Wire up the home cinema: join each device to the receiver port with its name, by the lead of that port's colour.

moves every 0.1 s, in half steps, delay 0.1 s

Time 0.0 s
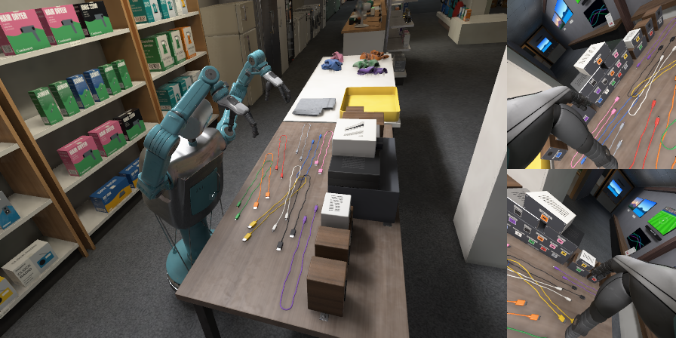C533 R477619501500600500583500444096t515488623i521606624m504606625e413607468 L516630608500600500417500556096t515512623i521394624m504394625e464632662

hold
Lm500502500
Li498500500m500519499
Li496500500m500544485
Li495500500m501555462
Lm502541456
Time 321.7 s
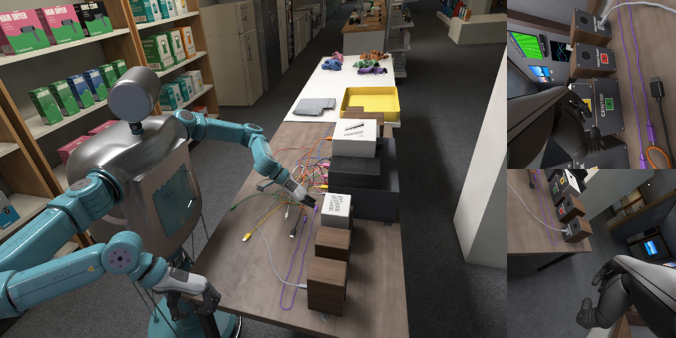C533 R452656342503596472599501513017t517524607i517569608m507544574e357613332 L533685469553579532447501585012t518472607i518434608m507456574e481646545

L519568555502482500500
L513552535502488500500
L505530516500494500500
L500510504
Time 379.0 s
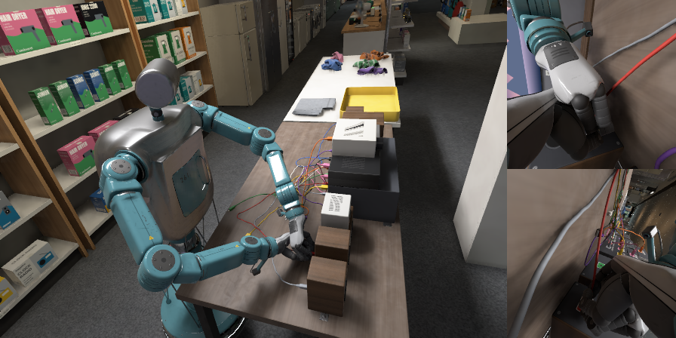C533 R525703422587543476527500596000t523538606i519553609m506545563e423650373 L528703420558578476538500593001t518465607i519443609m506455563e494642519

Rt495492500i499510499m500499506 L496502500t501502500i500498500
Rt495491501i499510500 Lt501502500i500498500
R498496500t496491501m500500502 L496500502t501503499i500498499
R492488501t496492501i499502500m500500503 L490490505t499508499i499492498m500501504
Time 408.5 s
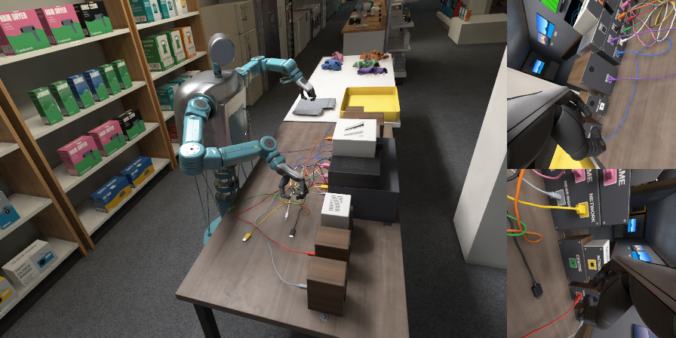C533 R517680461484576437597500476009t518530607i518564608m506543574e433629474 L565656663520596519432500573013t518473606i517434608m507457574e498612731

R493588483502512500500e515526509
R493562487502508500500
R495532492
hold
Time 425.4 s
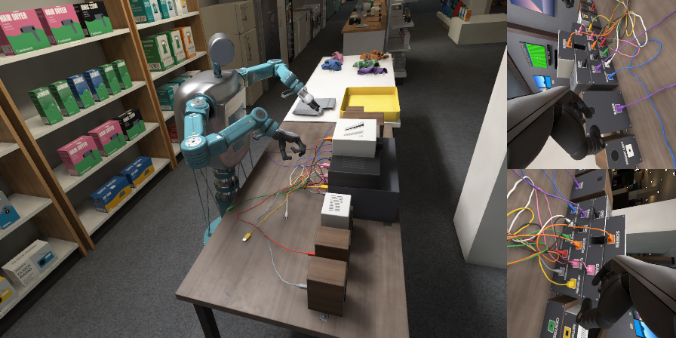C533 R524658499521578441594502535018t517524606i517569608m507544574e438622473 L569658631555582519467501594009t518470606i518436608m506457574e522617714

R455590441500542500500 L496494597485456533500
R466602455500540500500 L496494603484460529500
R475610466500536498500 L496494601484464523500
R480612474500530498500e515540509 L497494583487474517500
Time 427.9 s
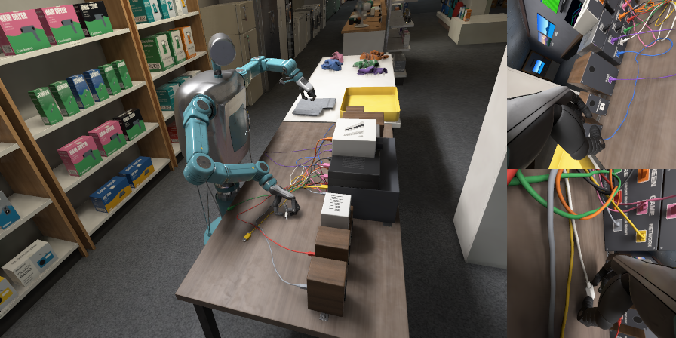C533 R511713481494578437599500490014t517527606i517567607m506544574e435642478 L565656663520596518431500573009t518470606i518436608m506457574e498613731

hold
Rt501505500i501495500
R500500498
Ri501495500
Ri500495500
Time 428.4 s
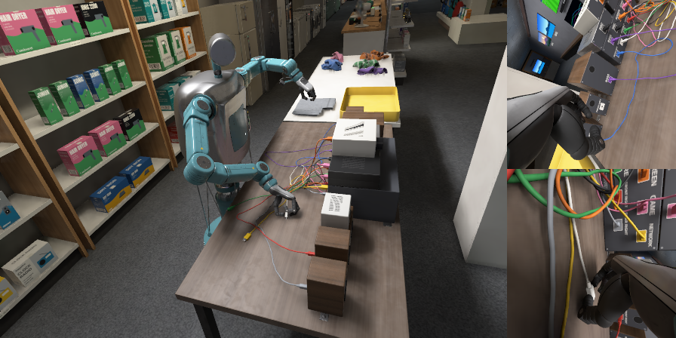C533 R511713481494578437599500490008t518530606i518564608m506544574e435642478 L565656663520596518431500573009t518470606i518436608m506457574e498613731

R500500500i500495500
Rt500501500i501495500
Rt500503500i501495500
R500496500t500504500i501495500
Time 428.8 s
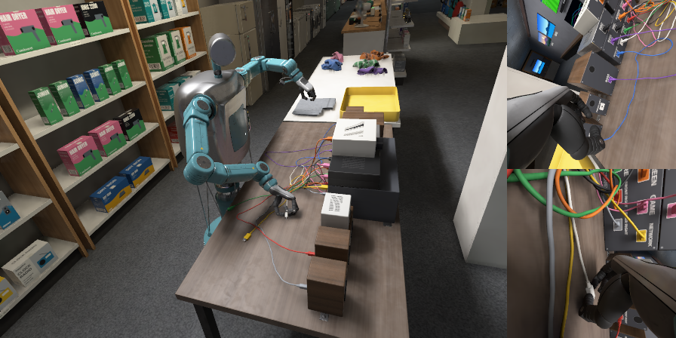C533 R511713481494578437599500490004t518532606i519558608m506544574e435642478 L565656663520596518431500573009t518470606i518436608m506457574e498613731

R498474500t500501500i500499500
R498450504500494500500t501509495i502491494m500500498
R498430522500482500500t502516491i503485489m500500497
R495424543500468500500t501512493i502488492m500500497
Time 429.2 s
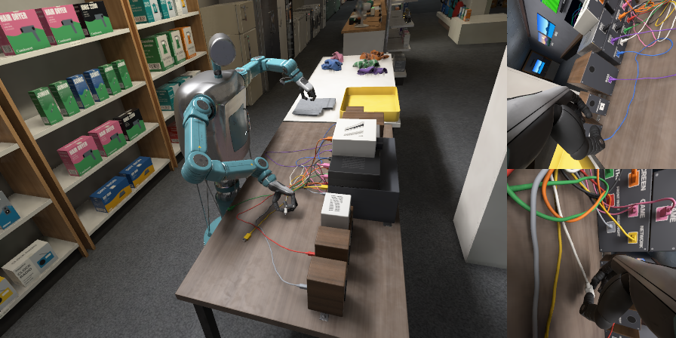C533 R511706482496578437600500493001t518534606i520557608m506544573e433639476 L565656663520596518431500573009t518470606i518436608m506457574e498613731

R493434563500458500500t502513493i502486492m500500497e473458488
R492452577500452500500t502516491i504484490m500500497
R499466580500450500500t502519489i504481487m500500497
R505480580500450500500t502522486i505479484m500500497
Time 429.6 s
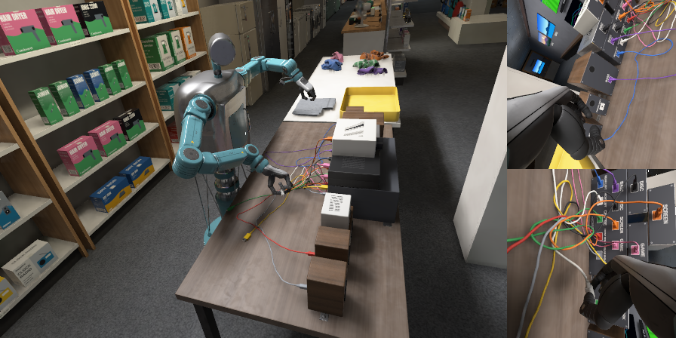C533 R510693496516578439597500525001t518534606i518557608m507544569e427631474 L565656663520596518431500573009t518470606i518436608m506457574e498613731

R510488577500450500500m500500497
R516492577500450500500t502518489i504483488m500500497
R520494577500450500500t502514492i503486491m500500497
R522496576500450500500t501515491i503485490m500500497
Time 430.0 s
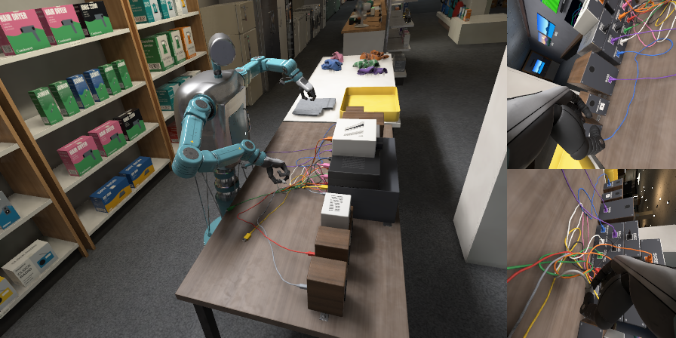C533 R513690513537577449581500559001t518534606i518557608m507544566e427631474 L565656663520596519431500573009t518470606i518436608m506457574e498613731

R524500578502450502500t502518489i504483488m500501498
R527502582502450502500t502521487i504480485m500501498
R529502590500450500500t503523485i505478483e561504505
R532500594500454500500t504525482i506476480
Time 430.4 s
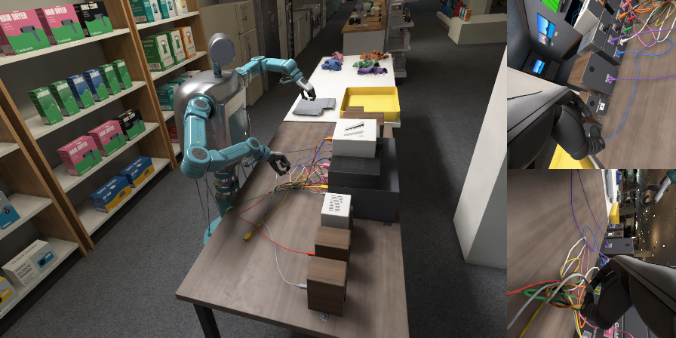C533 R519690532553578466554500584001t518534606i519557609m507545563e434633475 L565656663520596519431500573009t518470606i518436608m506457574e498613731

R532500594500466500500
R532502594502478500500t503522486i505479484
R532500596t503523485i505478483
R532500598500498500500t503520488i505481486
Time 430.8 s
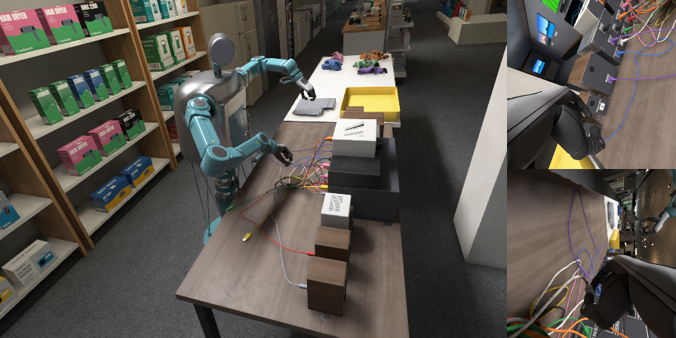C533 R526690552559578479534500594001t517534607i518557609m507545562e451636479 L565656663520596519431500573009t518470606i518436608m506457574e498613731

R532500598t503518489i504482487e589536561
R530500594t504520487i505480485
R524500576t504523484i505478482
R517500555t504525482i506476480
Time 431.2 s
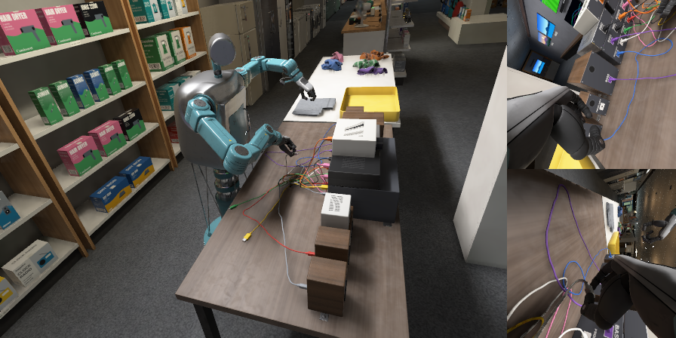C533 R532691573559578478534501594001t517534607i518557609m507545562e469644492 L565656663520596519431500573009t518470606i518436608m506457574e498613731

R508500529t505527479i507474477
R503500510
hold
Rt505527480
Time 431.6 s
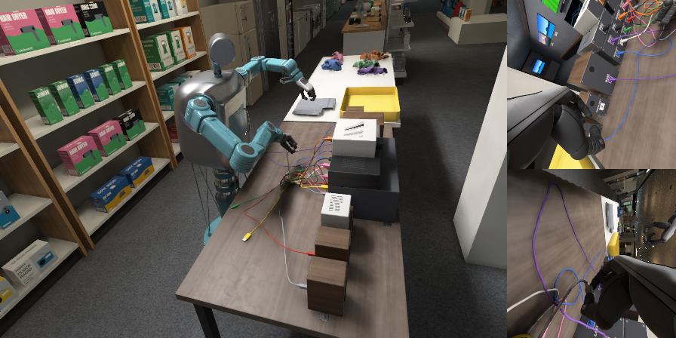C533 R534691578559578478534500594001t517535607i519557609m507545562e475646498 L565656663520596519431500573009t518470606i518436608m506457574e498613731

hold
hold
hold
hold
B500506500
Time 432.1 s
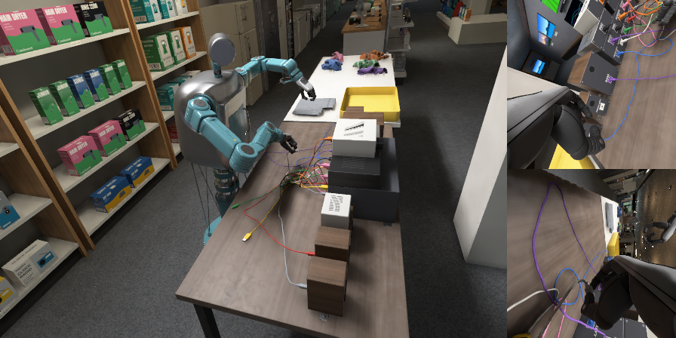C533 R534691578559578479534500594001t517535607i518557609m507545562e475646498 L565656663520596519431500573009t518470606i518436608m506457574e498613731

B500517500
L500502504 B501529500
B501539500
B501548500
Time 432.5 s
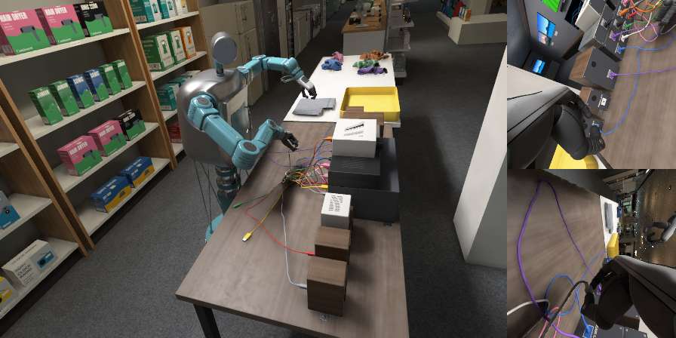C533 R537691586559578479534500594001t517535607i518557609m507545562e477646504 L568656671520596519431500573009t518470606i518436608m506457574e500613737

B501556500
B501561500
B502564500
B502564500
